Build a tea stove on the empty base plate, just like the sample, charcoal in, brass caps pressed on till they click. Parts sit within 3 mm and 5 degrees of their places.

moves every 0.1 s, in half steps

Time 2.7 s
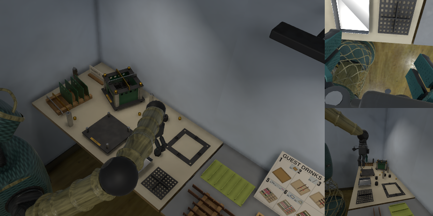C546 R516815491500600499560499420112e487715381

hold
B500500503
B499500510
B498500520
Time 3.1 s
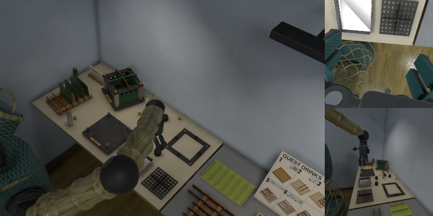C546 R514815494500600499561499421112e488715382

R498500504 B497500530
B497500539
B496500547
B495500555
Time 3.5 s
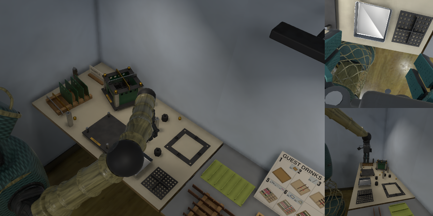C546 R503815513500600499571499430112e491715397

R497498502 B494500562
B494500568
B493500573
B493500576
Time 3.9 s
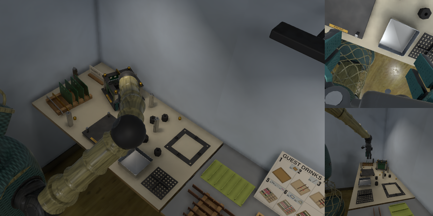C546 R478815540501600499584499446112e491715424

B493500579
B493499580
R498500500 B493499579
B493499576
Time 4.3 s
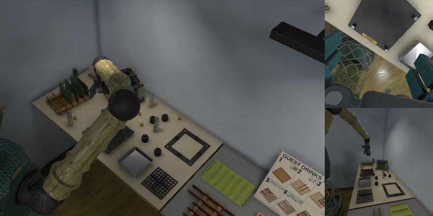C546 R444815564501600499595499468112e485715454

B493500573
B494500569
B494500564
R500500500 B494500558
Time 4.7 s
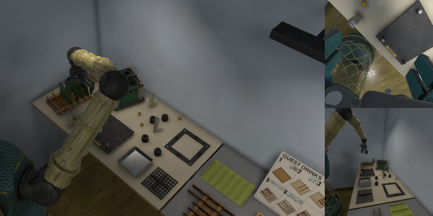C546 R412815577501600499599499488112e474715479

B495500550
B496500542
R502500500 B497500533
R502500499 B498500523
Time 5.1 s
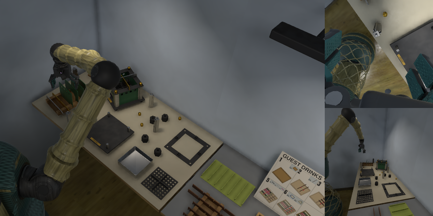C546 R392815582501600500600499500112e465715493

B499500513
R502498499
hold
hold
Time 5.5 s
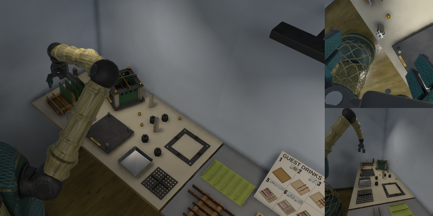C546 R390815582501600500600499502112e463715495

hold
hold
E495499
E477496
E448491
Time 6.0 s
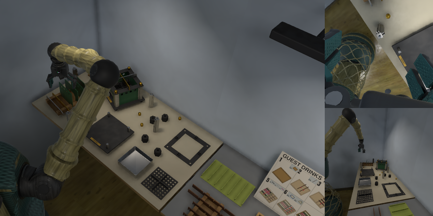C546 R391815582501600500600499502112e463715495

E415485
E386480
E366476
E359475
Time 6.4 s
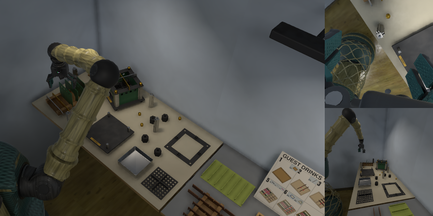C546 R391815582501600500600499502112e463715495

R498500500 E364476
E381479
E409484
E444490
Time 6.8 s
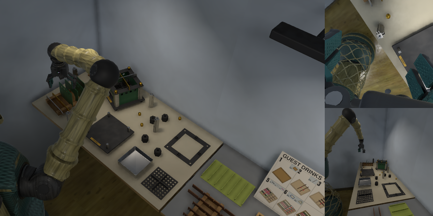C546 R390815582501600500600499502112e463715495

hold
hold
hold
hold
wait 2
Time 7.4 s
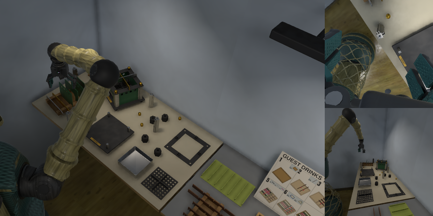C546 R390815582501600500600499502112e463715495

R525502480500506500478
R552508458500512500500
R568516444500516500500e553502445
R573526442500518500500
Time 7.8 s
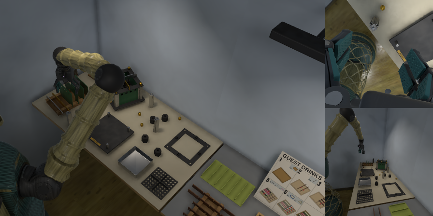C546 R400817574501600500600499494090e471715487

R571532444500518500500
R571534441500518500500e553510440
R573534440499518499500e554514441
R577534441499518499500
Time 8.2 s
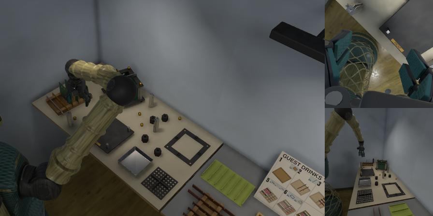C546 R415823563500600501598500482090e483717473

R573534442499518499500
R568534444499516499500e547522440
R554528455499512499500e566546455
R542520468499510499500e587580473
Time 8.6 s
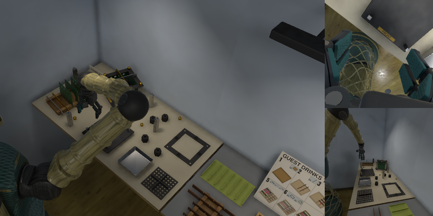C546 R432831550500600500595500468090e496724460

R535518475499510499500e599606482
R534518474499508499500e596620482
R534516474499508499500e589628480
R535518473499510499500e582636479
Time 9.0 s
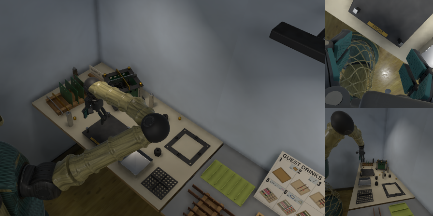C546 R439835545500600500593500463090e517750456

R538520473499510499500e572640478
R538520473500508500500e560642475
R538520470500508500500e550644471
R538520467499510499500e539646474
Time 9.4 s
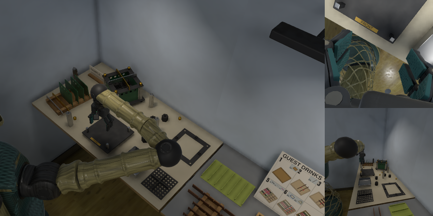C546 R449840538499600500590501456090e532783449

R539520468499510499500e527646476
R541522470499510499500e518646476
R545524465499510499500e507642473
R548526463497512497500
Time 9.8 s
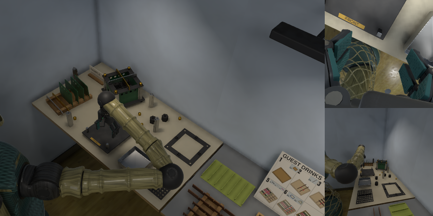C546 R456844532499600501586501450090e536816443

R553528457497514497500e492622453
R559530454500514497500e488610435
R562536451500514497500e482596427
R557538455499514499500e482572427
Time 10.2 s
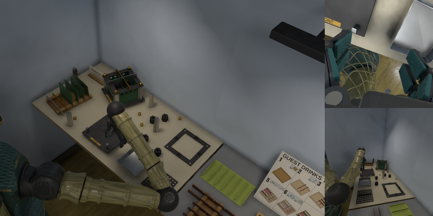C546 R470851521499600501580501440090e533843429

R550538462499512499500e485542427
R532526475497508497500e492516451
hold
R500500500
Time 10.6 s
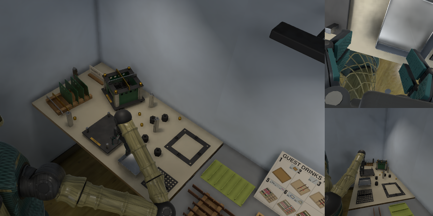C546 R477857516499600500576501435090e531849419

R500498500
R501500499500500500460
R509516511501500499460e503484491
R517536525500500497460e510462484
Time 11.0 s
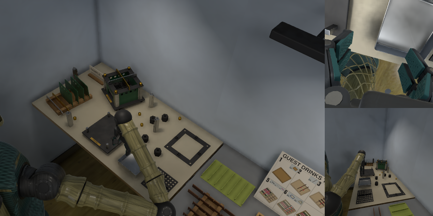C546 R478858516500600500576500435087e531848418

R522554527499500499460e510456481
R519568524500500500476
R513572515
R504568507
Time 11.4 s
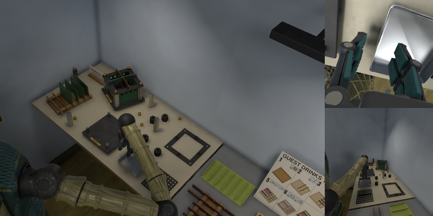C546 R482873522500600499576499435050e532842415

R500552500
R500538497
R506540494499500499469
hold
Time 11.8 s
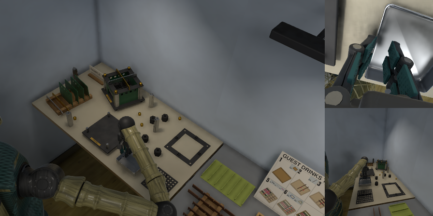C546 R481877523499600502576502436029e532842414

hold
R506536494
hold
R500536497
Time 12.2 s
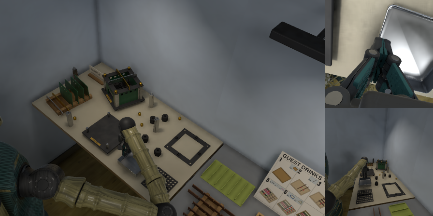C546 R483877522500600502576501435000e532843413

R499536499
hold
hold
R500536500497500500530
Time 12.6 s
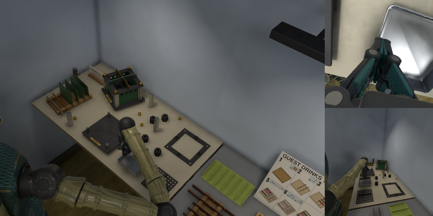C546 R482877522501600501576501435000e532843413

hold
hold
hold
R503530497
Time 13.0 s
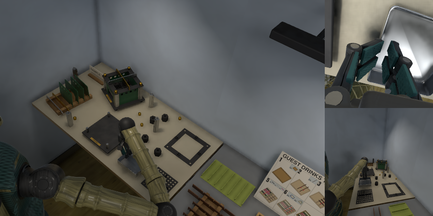C546 R482879523500600501576501436026e532843413

R504520496
R503502494
R501470496
R499440499
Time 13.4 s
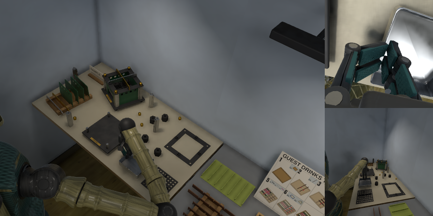C546 R483877522500600500576500435024e532843413

R497418500
R497414500e506490525
R499424501
R496444499499500499540
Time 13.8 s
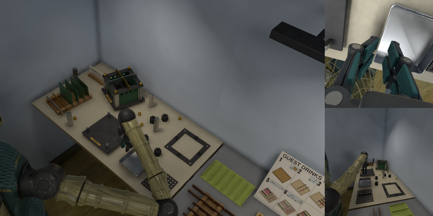C546 R482862522500600501576500435027e533840418

R486474486499500499540
R478492476500500500540e498494490
R478500473500500500531e498490484
R481500479e500494486
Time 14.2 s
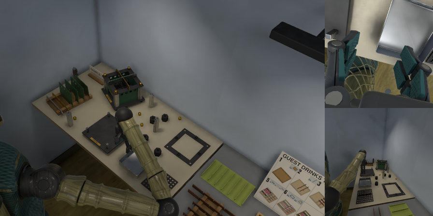C546 R479856518501600501576500435070e533838417

R489500489
hold
hold
hold
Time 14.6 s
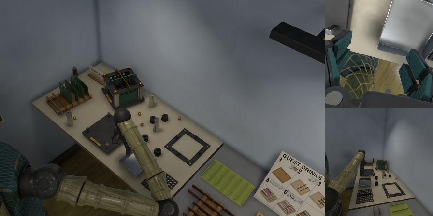C546 R478856516501600501576500435090e533838416

hold
hold
R511522511499498501460
R524546521499498501460
R526564522500500500460
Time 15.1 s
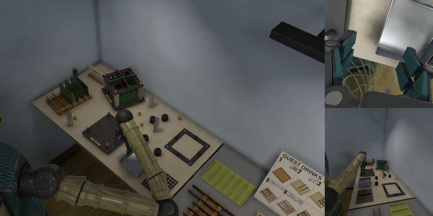C546 R480861519500600499577500436067e533838415

R520572519500500500462
R511572511
R504568504
R500552500
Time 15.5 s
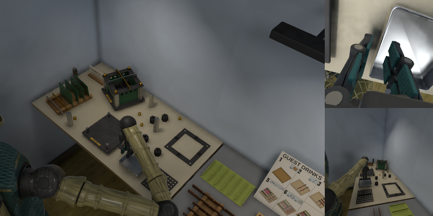C546 R483877521500600499577499436030e533839413

R499532499
hold
R499502499
hold
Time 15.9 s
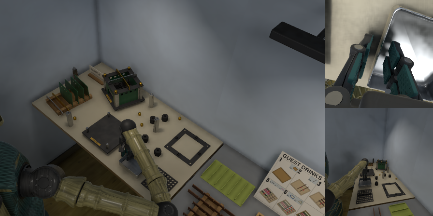C546 R483882521500600499577500436030e532839412

R499500501500500500470
hold
hold
hold
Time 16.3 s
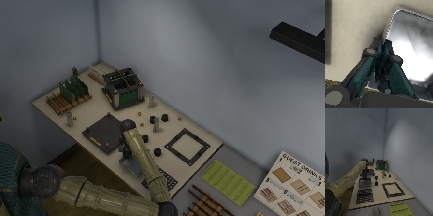C546 R483882521500600499577500436003e532839412

hold
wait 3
R497470503
R492440509e506494520
R476424524e513470549
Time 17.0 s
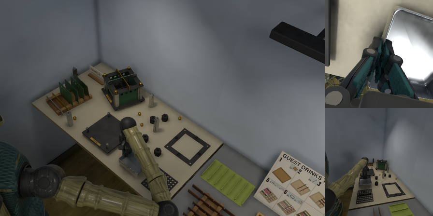C546 R483878522499600500577500436003e533839414

R460420544e520440580
R446430562
R437446570
R433462572
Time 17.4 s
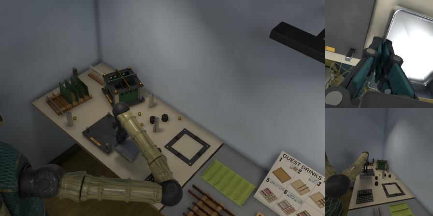C546 R474863532500600499577500436003e536823434

R432472576501500499500
R429478579
R429484582
R429492579
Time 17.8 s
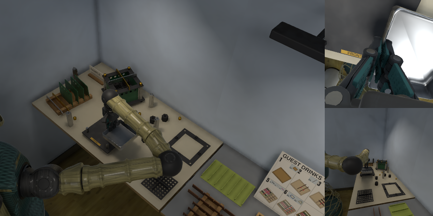C546 R457857551500600499577500436003e533802458

R430500577
R435520576
R439540569
R458556546
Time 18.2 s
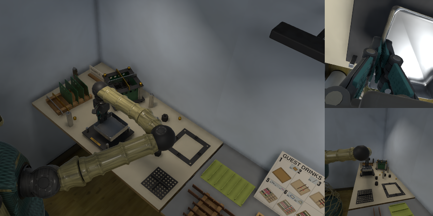C546 R442862568500600499577499436003e525788481

R476560524e484506543
R492538509
R499512501
hold
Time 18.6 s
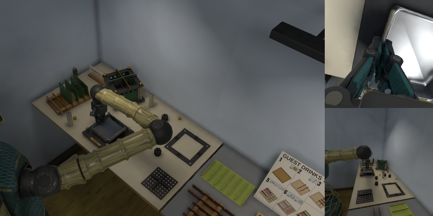C546 R439871571500600500577500436003e522789486

hold
R500498500
hold
R500506500499502499500
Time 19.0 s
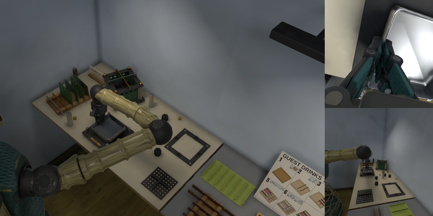C546 R439871571500600500577500436003e522789486

R501520501
R500524503
R499518501
R499508499
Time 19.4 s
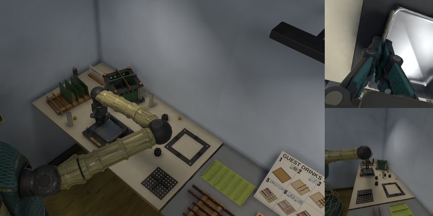C546 R439875572500600499576500435003e522789488

R497504500
R497502500501500499500
hold
hold
R494500500
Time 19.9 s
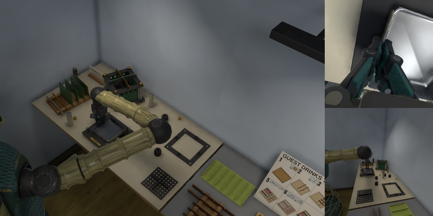C546 R439876572500600499576499435003e522789488

R492500500
R494500500501502499500
R497502500501502499510
R500502500501500501508
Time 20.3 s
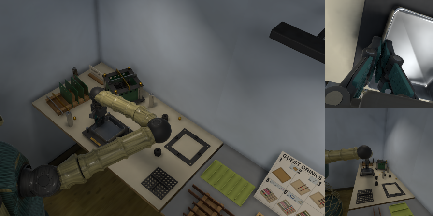C546 R438876572500600499576499435011e521789489

hold
hold
R497494500
R497474500
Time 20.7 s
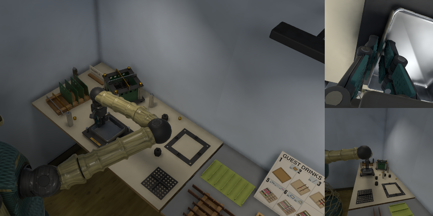C546 R438876572500600500576500435014e522789488

R501452496500500497540
R519448477501500499540
R539454454500500500540e534522430
R557468435499500501540e541544412
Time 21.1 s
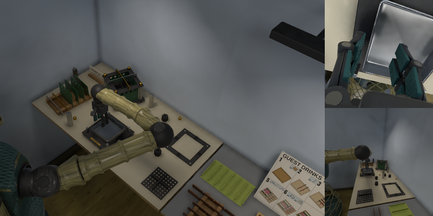C546 R443865567500600501576500435059e525790480

R564484428497500500531
R567490425499500499500
R567492425
R567494423
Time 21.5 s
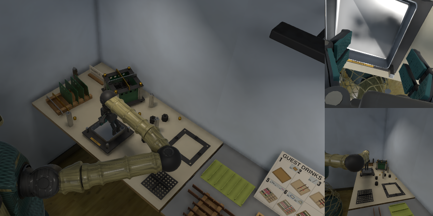C546 R456862553500600501576500435090e534804456

R568496424
R568496424
R568496424
R568496424
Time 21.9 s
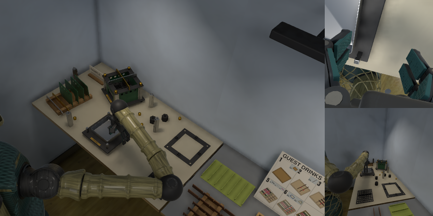C546 R473861534500600501576501435090e536825433

R568496424
R568496424
R568498424
R568498424
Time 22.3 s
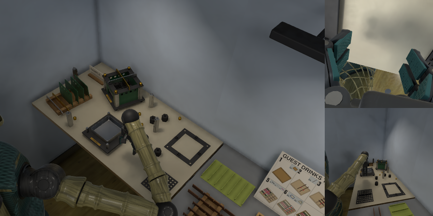C546 R488860518500600501576501435090e531844412

R571498424
R571498424e468540418
R570498423e469514411
R570496423e469498411
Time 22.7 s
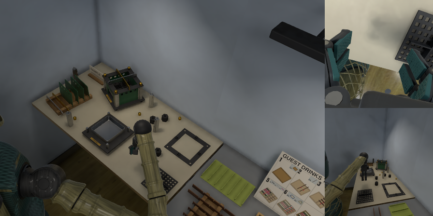C546 R504860501500600501576501435090e524854393

R570496423e468494413
R571500424e465496418
R570504425e463494423
R561510434e468472424
